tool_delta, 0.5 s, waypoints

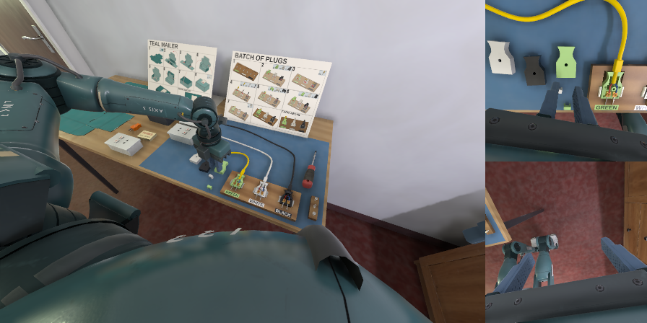R 439 281 62, 0 100 0, 92 0 -39, 110. L -93 429 357, 1 100 1, 82 0 -58, 23. Base. Head 23 49. Camera 482, 0 75 66, 100 0 0

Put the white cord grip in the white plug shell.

R500500500500500500500 L496488512501500500500 B500500500 E500500
